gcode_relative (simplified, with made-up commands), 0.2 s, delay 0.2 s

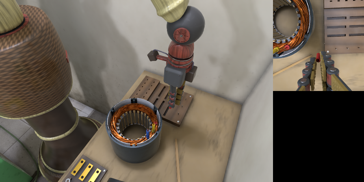R 545 -381 187, 1 0 -100, 73 69 1, 8. Camera 335 -710 684, 16 63 -76, 96 -29 -4

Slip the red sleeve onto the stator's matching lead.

G91 G1 X-24.2 Y-12.7 Z17.0 A0.0 B0.0 C0.0 S0.0
